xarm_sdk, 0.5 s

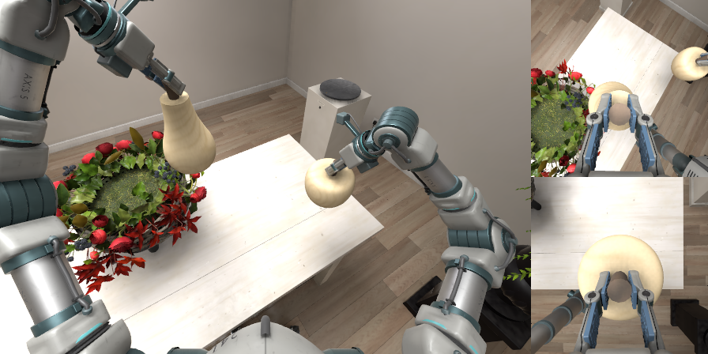R 497 -200 1087, 36 25 -90, 53 -85 -2, 24. L 516 195 1323, 44 -32 -84, -50 -87 7, 22. Base. Head 0 49. Camera 67 -2 1554, 65 0 -76, 0 -100 0
right.set_servo_cartesian([497.2, -199.7, 1086.6, -178.5, -25.8, 31.1])
right.set_gripper_position(217)
left.set_servo_cartesian([515.9, 195.3, 1323.4, 175.2, -32.5, -27.2])
left.set_gripper_position(193)
base.move(0.0, 0.0, 0.0)
head.move(0.0, 49.4)

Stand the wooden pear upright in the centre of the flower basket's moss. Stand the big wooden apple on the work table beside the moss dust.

right.set_servo_cartesian([538.2, -213.7, 1022.5, -178.7, -26.1, 27.2])
right.set_gripper_position(0)
left.set_servo_cartesian([529.3, 310.9, 1325.6, 175.5, -32.6, -12.8])
left.set_gripper_position(0)
